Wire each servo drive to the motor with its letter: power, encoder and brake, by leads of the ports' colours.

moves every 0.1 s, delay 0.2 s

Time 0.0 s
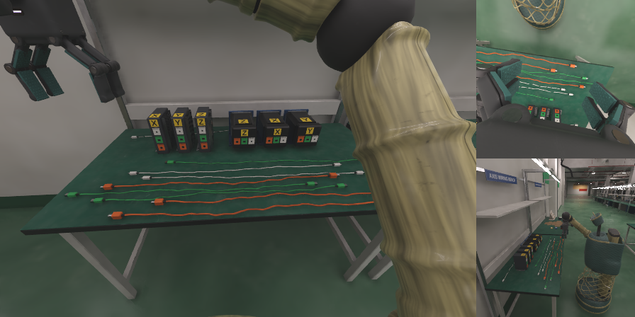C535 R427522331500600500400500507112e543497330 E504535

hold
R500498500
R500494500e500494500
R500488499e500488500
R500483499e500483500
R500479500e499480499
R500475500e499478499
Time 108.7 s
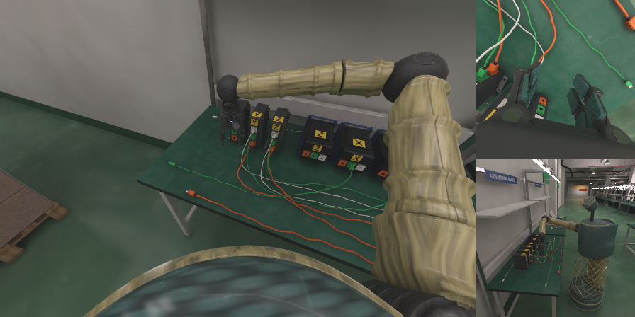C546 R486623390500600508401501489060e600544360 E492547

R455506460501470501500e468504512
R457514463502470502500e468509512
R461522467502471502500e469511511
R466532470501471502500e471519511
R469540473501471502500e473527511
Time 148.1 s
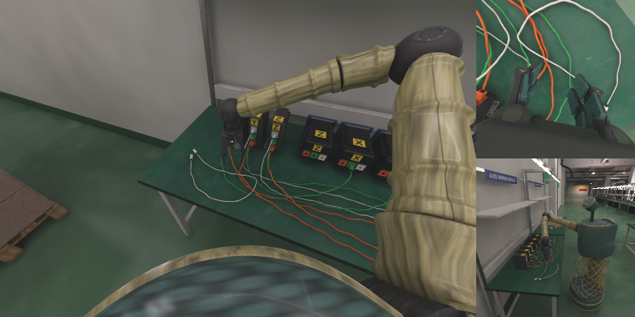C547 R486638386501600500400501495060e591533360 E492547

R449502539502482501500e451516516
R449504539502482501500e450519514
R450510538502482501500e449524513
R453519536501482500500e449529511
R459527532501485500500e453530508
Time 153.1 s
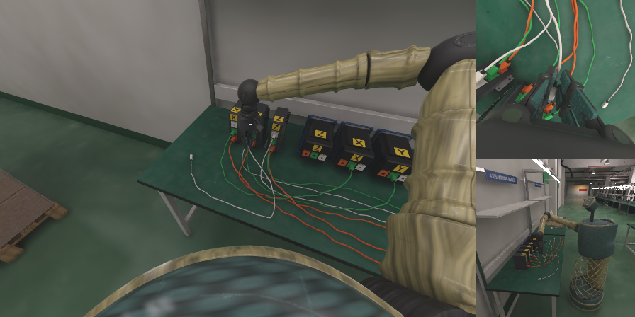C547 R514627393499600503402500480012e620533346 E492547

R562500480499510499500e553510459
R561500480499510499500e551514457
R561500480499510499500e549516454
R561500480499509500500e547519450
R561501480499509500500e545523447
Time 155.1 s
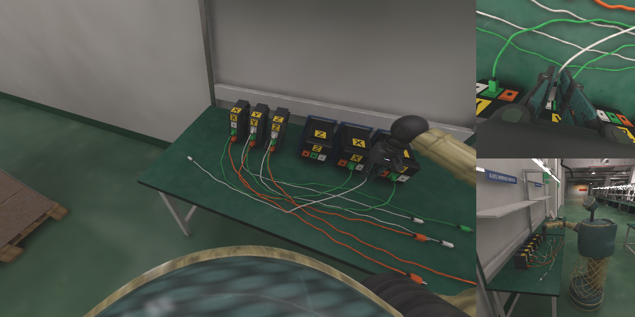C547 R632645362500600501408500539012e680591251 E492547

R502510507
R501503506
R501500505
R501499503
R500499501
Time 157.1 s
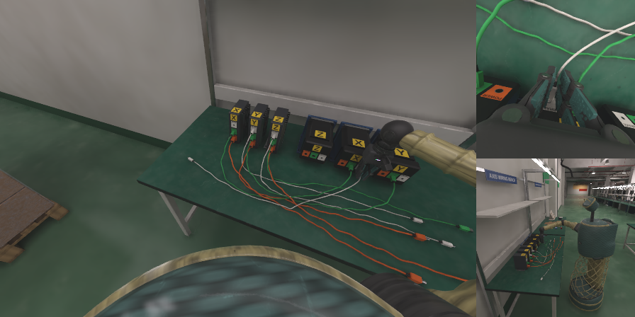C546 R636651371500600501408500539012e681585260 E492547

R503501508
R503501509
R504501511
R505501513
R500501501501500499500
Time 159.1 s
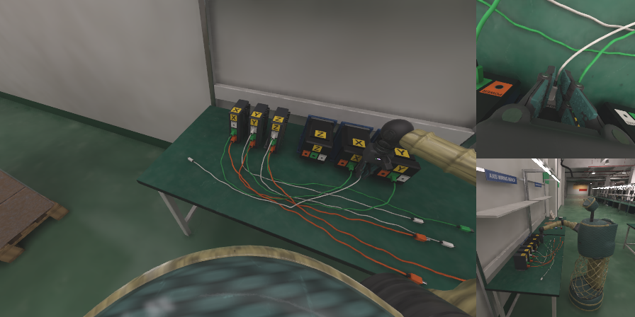C547 R636652372500600501408500538022e680584259 E492547

hold
hold
R500500500
hold
hold
R499499500
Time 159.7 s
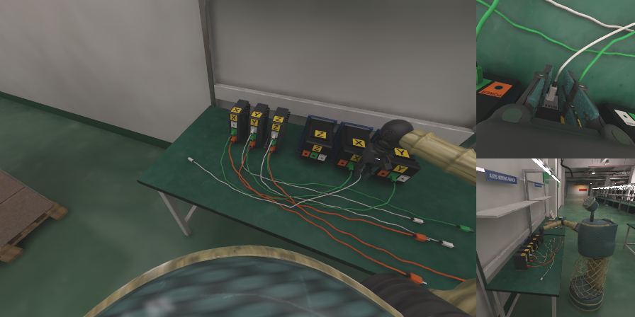C547 R636652372500600501408500538022e680584260 E492547

hold
R498494498
R496483494
R492470489500500500538
R485458484
R473455486500498500500
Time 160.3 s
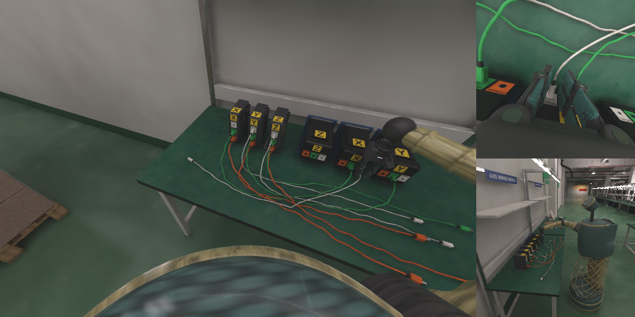C547 R634645369500600502408499538028e680586257 E492547

R458462492500495499500
R446473501499492499500
R438486508499490500500
R435494511499489500500
R435498513500488500500
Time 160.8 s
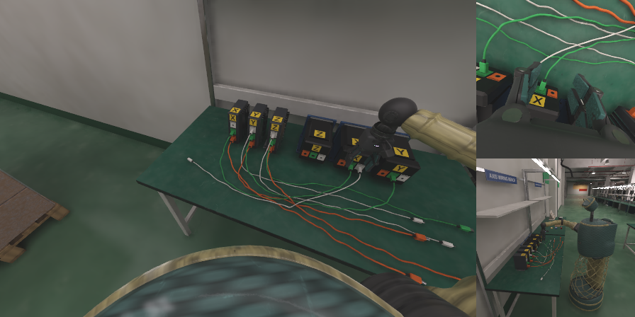C547 R610628367501600502404500528060e677576267 E492547

R435499515500487501500
R435500515500487501500
R437501515500488501500
R439501515500488501500e468467553
R439501514500487501500e464472553
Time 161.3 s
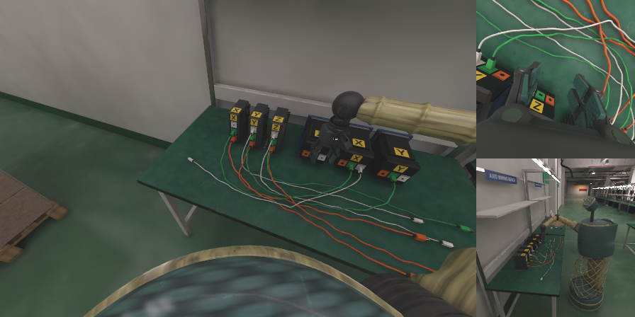C546 R577627375501600502400501505060e668551298 E492547

R437500514501487501500e460474552
R435499515501488501500e457476550
R435499514500488501500e454479548
R436501514500488501500e451483546
R436501515501487501500e448487544
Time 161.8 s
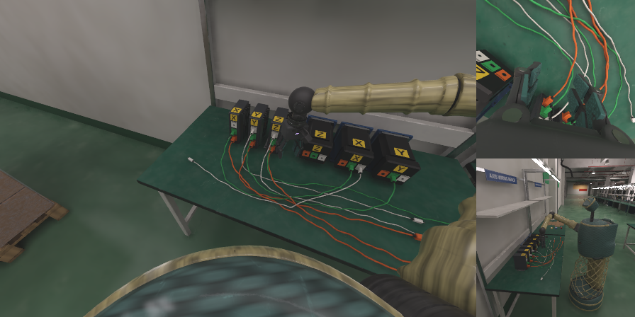C546 R543627383501600502402501482060e645537326 E492547

R435500515501487501500e447490541
R435499514500488501500e448493537
R436500514500488501500e447496534
R436501514501487501500e445499532
R436500515501487501500e444500529
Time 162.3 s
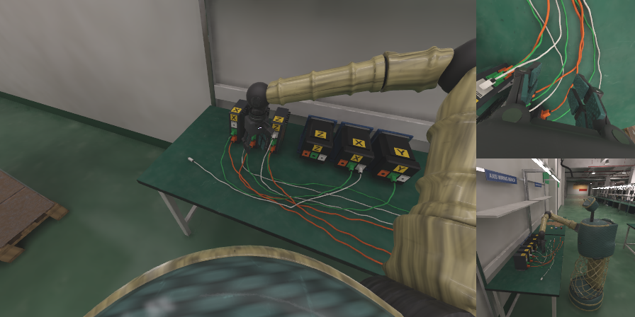C546 R508627391500600502409501459060e615531348 E492547

R436500514500488501500e443502526
R435501514500488501500e443504523
R435501515501487501500e442507521
R436504514501487501500e442509518
R437509514501488501500e442514516
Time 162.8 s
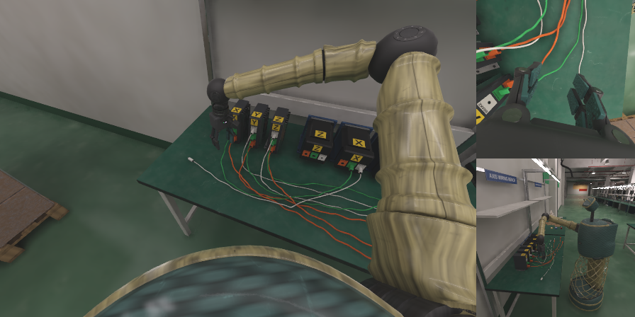C547 R474628399499600501421500438060e583533362 E492547

R441519513501488501500e444521515
R446531512501489501500e447527513
R454541510501491501500e454530510
R463546508501493501500e460532508
R473541506501495500500e470528505
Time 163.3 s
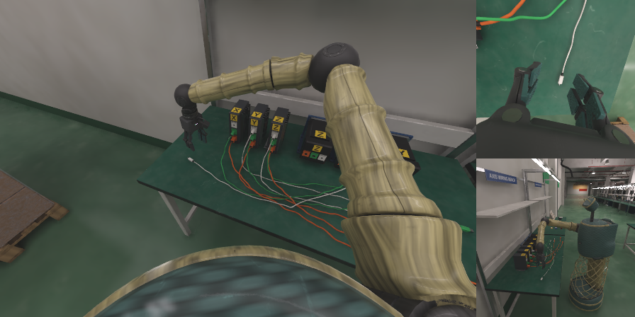C547 R444640405498600501436500423060e554545370 E492547

R482531504e479521503
R490519502
R496508501501500501500
hold
hold
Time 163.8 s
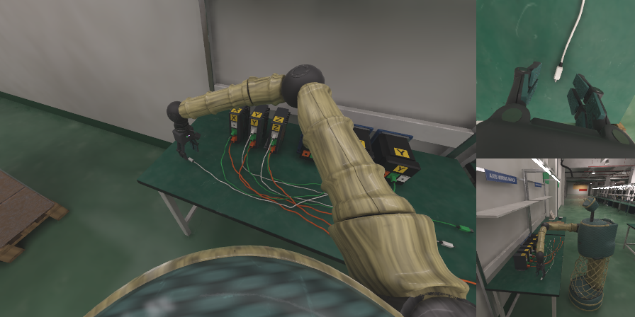C547 R435655407498600502439500421060e543555372 E492547

hold
hold
hold
R501500500
hold
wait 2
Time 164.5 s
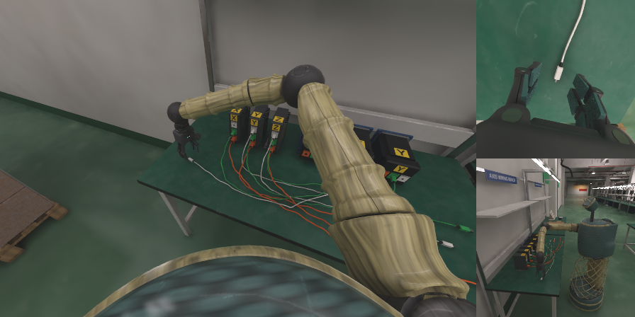C547 R435655407498600502439500421060e544555372 E492547

R504504495500500500467
R509509490
R510513489
R507516491e507507501
R504517494e504509501
R503516497e501508501
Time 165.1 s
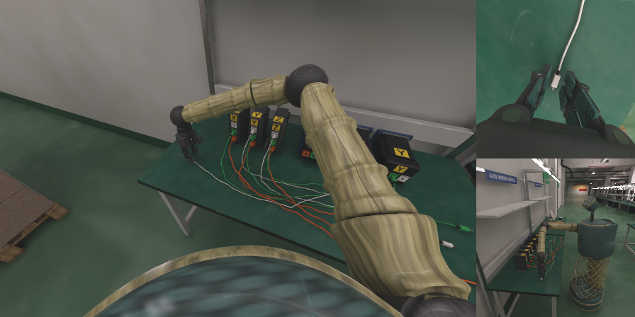C546 R438659404498600502439500421027e547556372 E492547

R502511499e500506501
R501506499
R500503499
R500503500500500500473
hold
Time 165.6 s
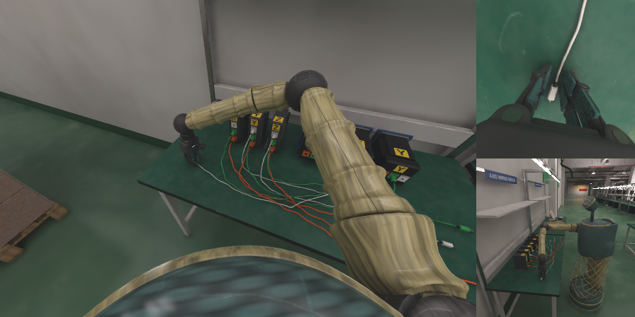C546 R440665403498600502439500421027e547559372 E492547

hold
hold
R500502500
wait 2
R503491501
R507478502500502500500e511486498
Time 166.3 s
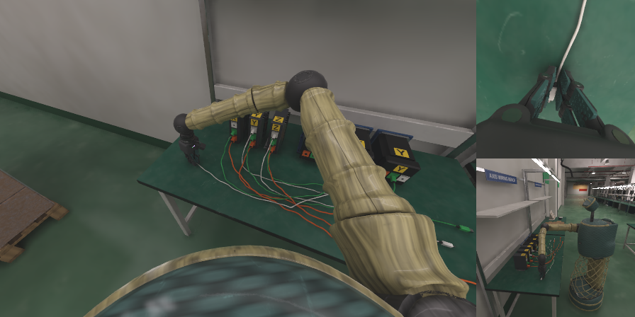C546 R440665402498600502439500421011e547559372 E492547

R510465503500510500500e514479497
R513459504500519500500e514475496
R514459505500526500500e515471494
R517463506499529500500e515471493
R521467507499530500500e517475493
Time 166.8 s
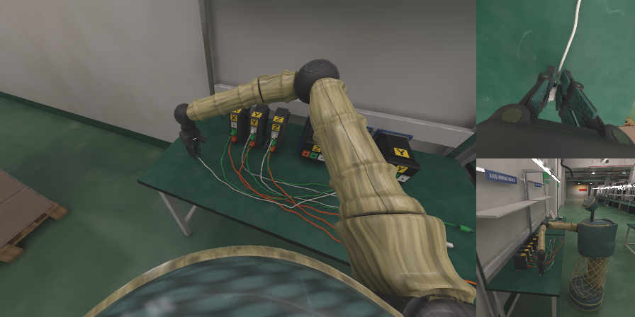C546 R445650404498600503424500435011e555546370 E492547

R526471509500531500500e520478493
R530476511500531499500e522479492
R533480511500530499500e523482492
R534484511500530500500e524484492
R536487513500530500500e524486492
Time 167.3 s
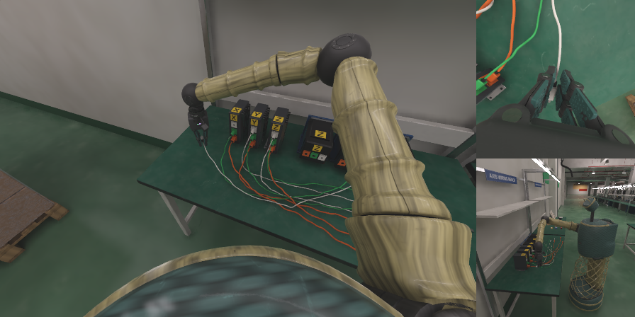C546 R459633409500600503401500488011e566534366 E492547

R538491515500528500500e524491493
R538495518500523499500e523494493
R534502520500513499500e517501497
R526509521500504500500e513508500
R517513519e506511503
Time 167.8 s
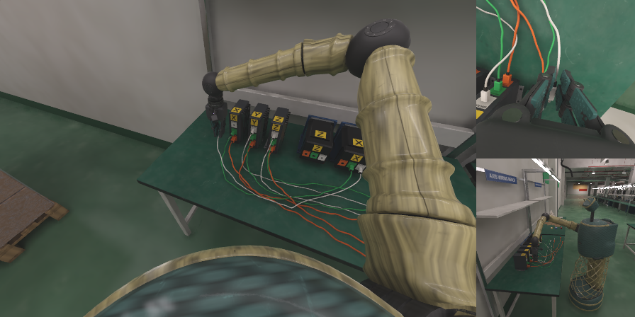C546 R479628417501600503407500537011e579530362 E492547

R509514515
R504508511
R502502506
R501499504
R501499503
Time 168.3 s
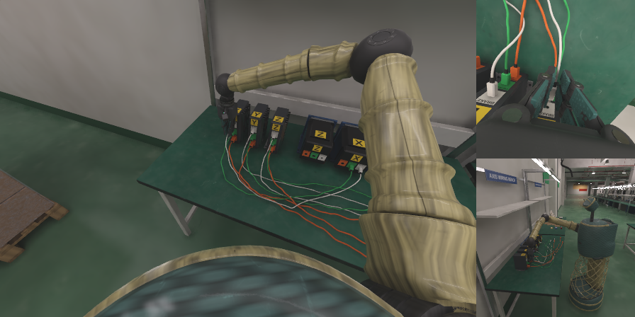C547 R486634426501600503408500538011e581534363 E492547

R500500502
hold
hold
hold
hold
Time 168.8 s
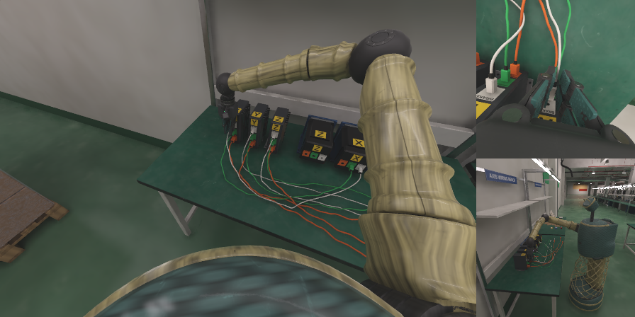C547 R487634427501600503408500538011e580534364 E492547

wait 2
R500500500
R501500502
R502500504
R502500505
R502500505
R502499505
R502499506
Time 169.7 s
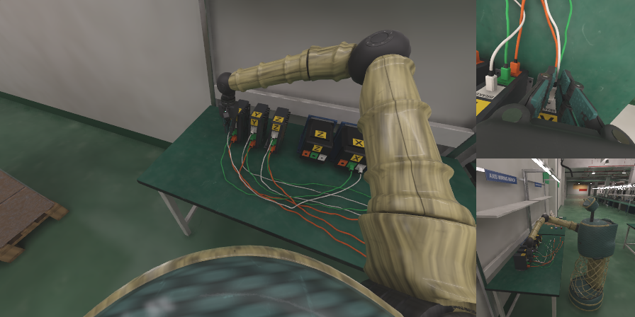C547 R487634429501600503408500538011e580535364 E492547

R503499507
R503499508
R503499509e501503501
R505499511e501504501
R505499510
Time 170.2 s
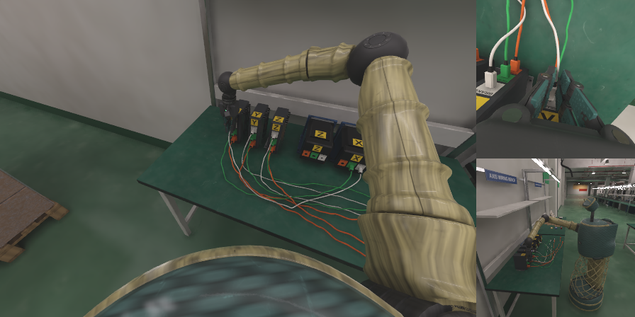C546 R488634431501600502407500538011e580536365 E492547

R505499512
R506499514
R500501501500500500500
R501500501502501499500
R501500501
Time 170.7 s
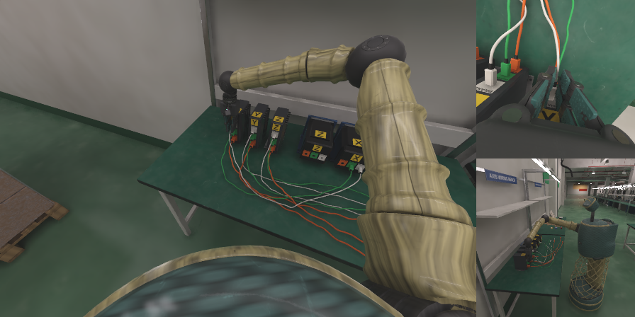C546 R489634432501600500407501538012e580537365 E492547

hold
hold
hold
R501499500502501500500
R501499499
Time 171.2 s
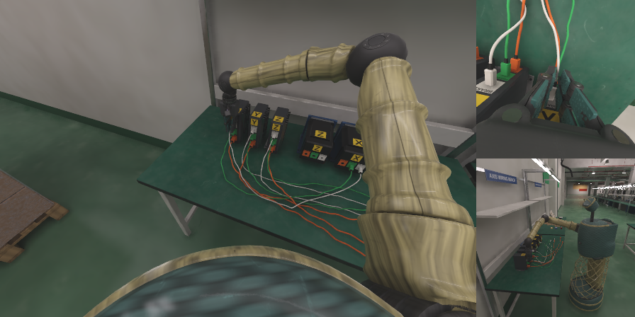C546 R488634431501600501407501538011e580536364 E492547

R500498499
hold
hold
R500499499
R500499499500501499510
hold
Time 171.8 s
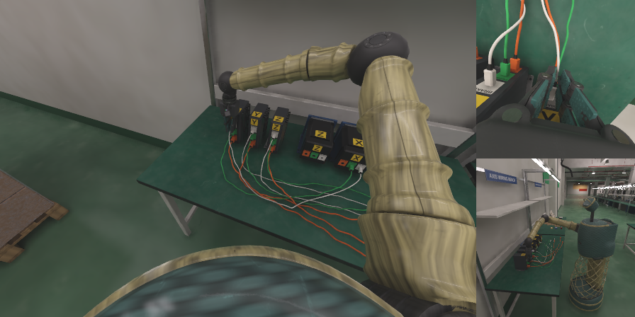C547 R488634431501600503407500538011e580535364 E492547

hold
hold
hold
R500500500
hold
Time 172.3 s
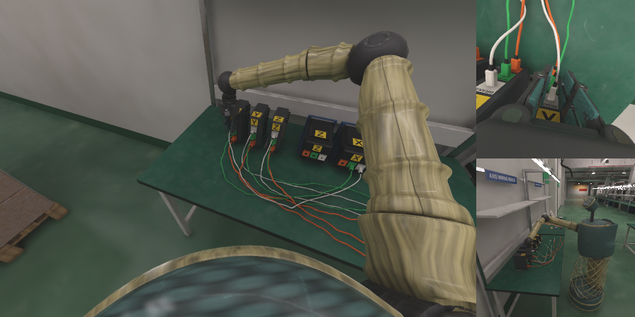C546 R488634431502600503408501539022e580535364 E492547

hold
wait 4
R499499500
R498499500
hold
hold
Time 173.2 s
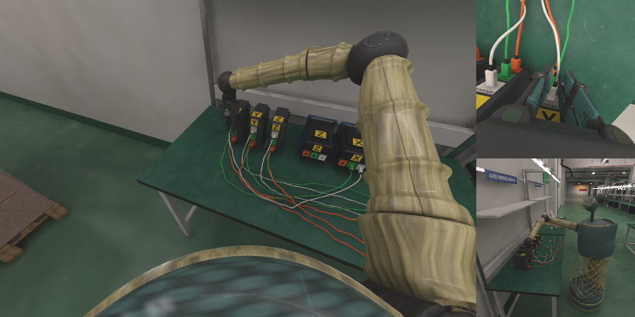C547 R488634431502600503408501539022e579535364 E492547

hold
R498492493
R495484487e504491496
R494480481e506488494
R494481477500499500538e506485493
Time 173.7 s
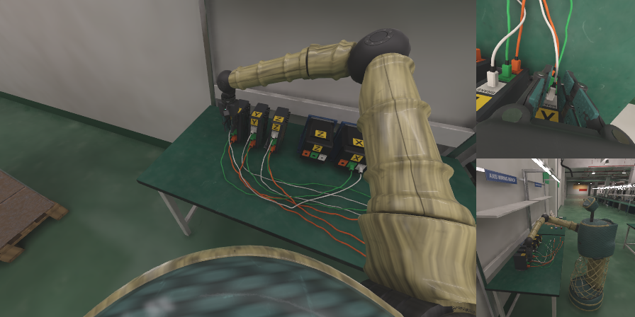C547 R487631428502600503408501539022e580533363 E492547

R495483471e509484492
R497486466500500500500e511484491
R499490462e512485490
R501494458e513486490
R502497456e513487490
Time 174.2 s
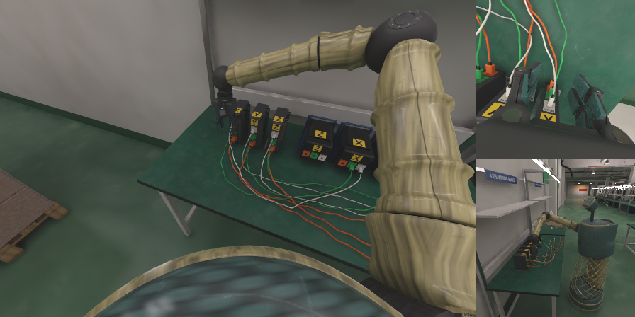C546 R485622412502600504408500538060e585524358 E492547

R503498458e512489491
R502499467e509493493
R501500479
R500501490
R500500497
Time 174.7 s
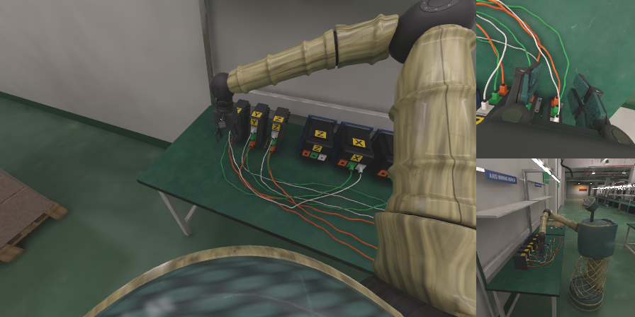C546 R486621392502600504408500538060e591518354 E492547

hold
hold
hold
B500500495
B500500486
B500500474
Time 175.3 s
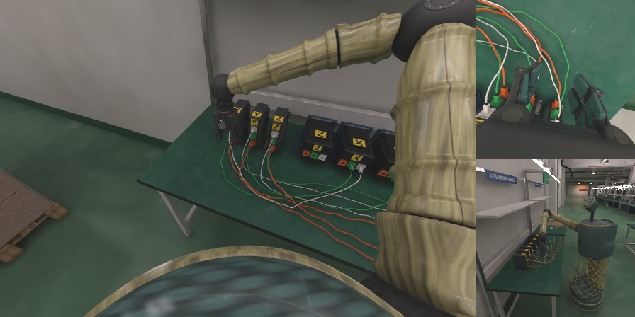C547 R486621391502600503408501538060e591518354 E492547

B500500464
R502500500 B500500455
B500500447
B500500439
R501499499 B500500433
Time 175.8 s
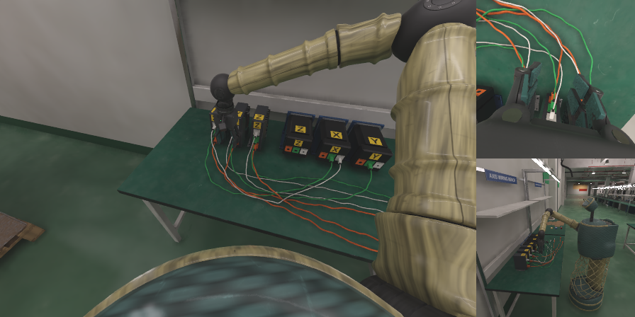C547 R487621392502600503408501538060e591518353 E492547

B500500428
R500500499500501500500 B500500425
B500500422
R500499500500500500500 B500500421
R500499500 B500500423
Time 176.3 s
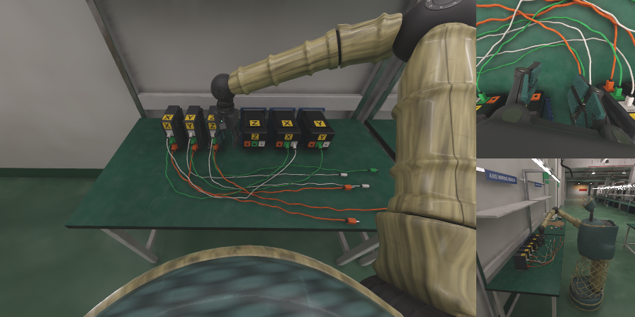C547 R487621391502600503408501539060e591518353 E492547

B500500425
B500500429
B500500434
B500500440
B500500447
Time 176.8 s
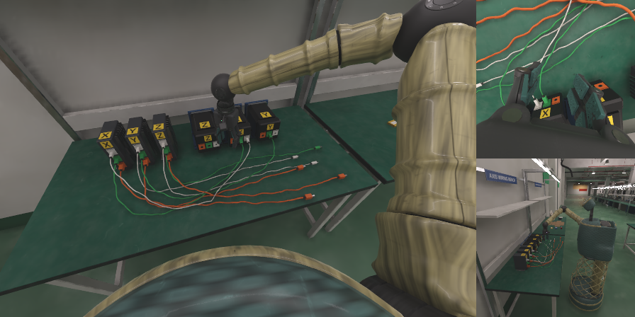C546 R487621392502600503408500539060e591518353 E492547

B500500456
R498500500 B500500466
B500500476
R498500500 B500500486
R498500499
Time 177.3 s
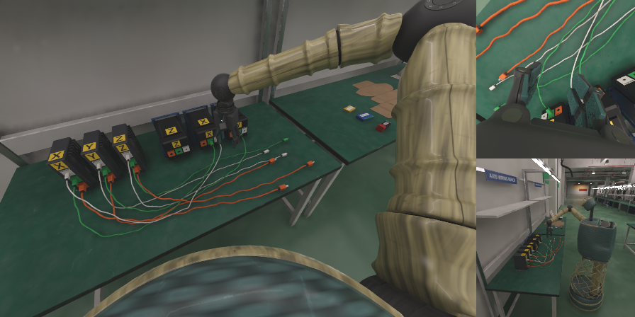C546 R487621392501600503408500539060e591518354 E492547

hold
hold
hold
hold
R509503495500501500500
R521508489500504500500
